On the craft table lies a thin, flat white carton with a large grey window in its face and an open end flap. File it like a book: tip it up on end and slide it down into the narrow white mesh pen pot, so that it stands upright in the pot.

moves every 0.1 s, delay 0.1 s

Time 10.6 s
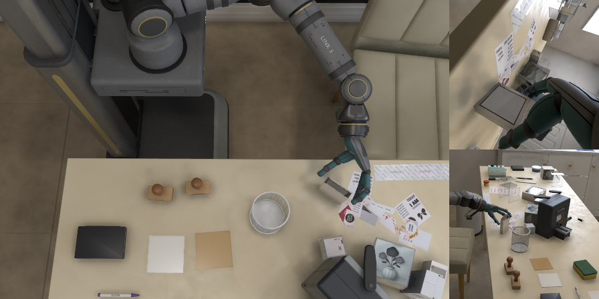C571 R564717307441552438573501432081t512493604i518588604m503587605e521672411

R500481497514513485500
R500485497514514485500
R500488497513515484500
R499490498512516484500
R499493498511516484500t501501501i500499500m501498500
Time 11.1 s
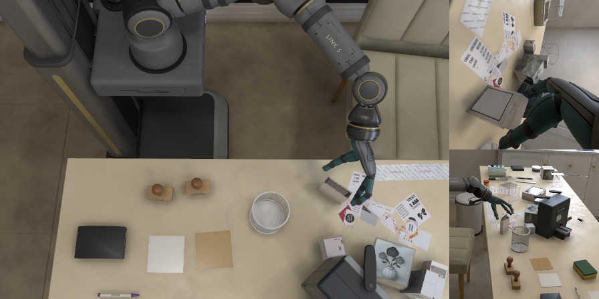C571 R564712307445575462558501418081t512493604i518585606m503587605e520663402

R499495498509517484500i500501500
R499497497508517484500t500505501i500500499
R499499497507518484500t500505500i500500499m500496500
R498499498507518484500t500505500i500496499m500495500
R498499498506518484500t500503500i500494499
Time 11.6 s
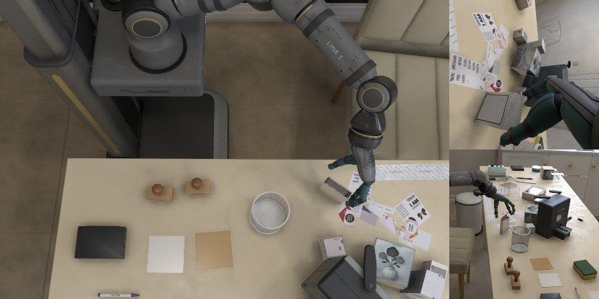C571 R564711307458589484536500407071t513498605i518581607m504582605e519660395

R498498498505518484500t500504500i500494499m500494500
R498499499504518484500t500504500i500494499
R498499499503519484500t500506500m500493500
R498499499502519484500t500510500i500496500
R498499499501519484500t500511500i500495500m500493500
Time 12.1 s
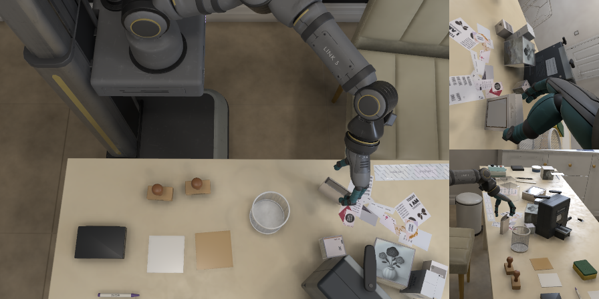C571 R564711307478597498510501400055t513505605i518572605m504574605e518658393

R498499499500518483500i500495500
R498499500499517482500t500503500i500495500m500495500
R497500500498517481500t500503500i500495500m500495500
R497500500497516481500t500503500i500495500m500495500
R497500500496516481500t500504500i500495500m500495500
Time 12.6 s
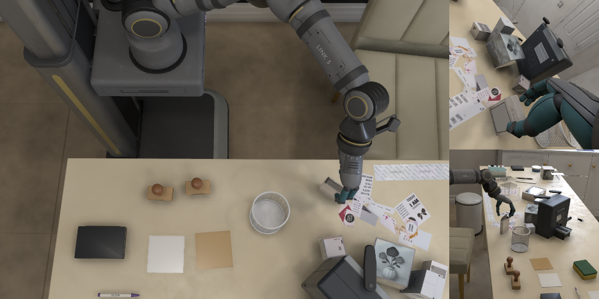C571 R564711307503600500484500401039t513514605i517564605m504566606e518656396

R498500501496516482500t500504500i500495500m500495500e500500518
R498500501495516482500t500504500i500496500m500495500
R498501501494516482500t500502500i500498500m500499500
R497501501493516482500t500506499i500496499m500498499
R498501502492516483500t500504500i500497500m500496500
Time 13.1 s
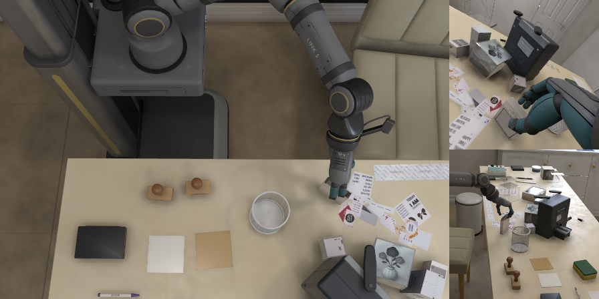C571 R564711307528595489462500407028t513519605i517558605m504560605e518656404

R498501502491516483500t500504499m500498499
R499502502491516484500t500501500m500499500
R499502502491514486500t500502500i500499500m500499500
R499502502492512488500t500499500i501500500
R499501501494508492500
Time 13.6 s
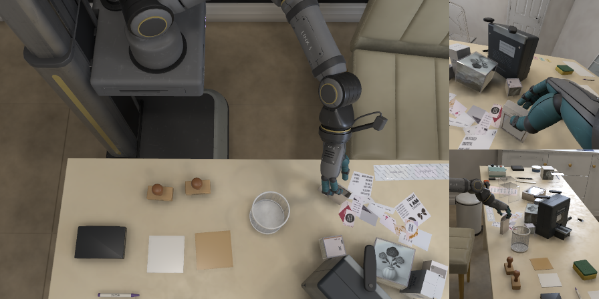C571 R564711307544584469443500418021t513523604i518556605m504557605e518662412

Ri500501500
hold
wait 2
Rt500504500i500495500m500495500
hold
Rt500504500i500495500m500495500
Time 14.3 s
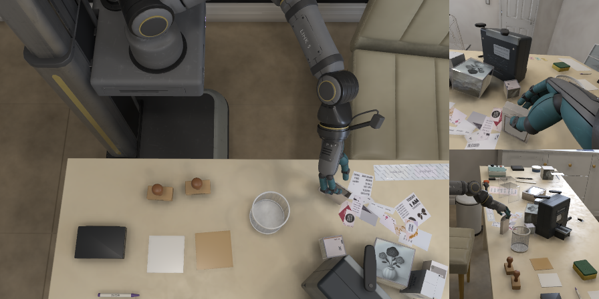C571 R564712307546582465440500420019t513523604i518555605m504555605e519664414

Rt500503500i500494500m500495500
Rt500503500i500495500m500495500
Rt500503500i500494500m500495500
Rt500503500i500494500m500495500
Rt500504500i500494500m499495500
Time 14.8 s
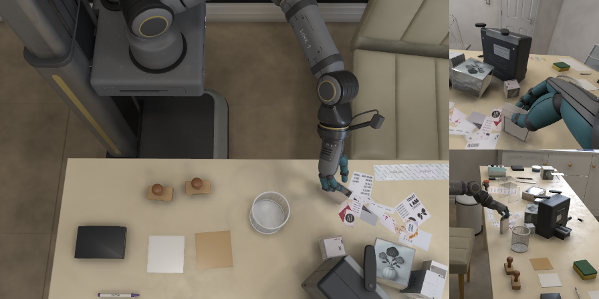C571 R564712307546582465440500420006t513528604i518547606m504547605e519664414

Rm499495500
Rt499504500m500497500
Rt500502500i500496499m500500499
Rt500506498i500496499m500499499
R500495500m500499499
